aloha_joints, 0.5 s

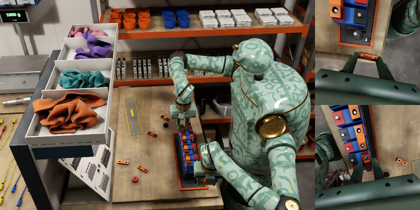R joints 105 16 -86 109 -121 113 146, 398 -7 132, -1 1 -100, 100 2 -1, 25. L joints 68 80 -55 139 129 -106 -5, 336 281 92, -2 -19 -98, -100 9 0, 50. Torso joints 275. Base. Camera 558 1042 1077, -3 -79 -61, -100 6 -2
[1.196, 1.396, -0.968, 2.418, 2.254, -1.842, -0.087, 0.46, 1.831, 0.272, -1.506, 1.907, -2.113, 1.979, 2.545, 0.23, 0.275, 0.000, 0.000, 0.000]

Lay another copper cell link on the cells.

[1.544, 1.120, -0.967, 2.292, 2.809, -2.310, -0.076, 0.38, 1.920, 0.334, -1.559, 1.768, -2.029, 1.955, 2.054, 0.31, 0.275, 0.000, 0.000, 0.000]
